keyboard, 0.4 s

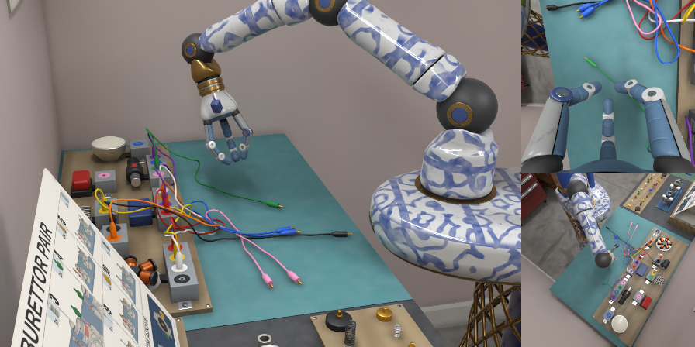R -55 550 1336, 33 89 -32, -83 43 35, 24, tips 0 -20 147, 17 10 146, -17 10 147. Base. Camera 1476, 0 41 91, 100 -1 0

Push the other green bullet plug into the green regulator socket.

> d37 f53 s20 k2 e1 l19
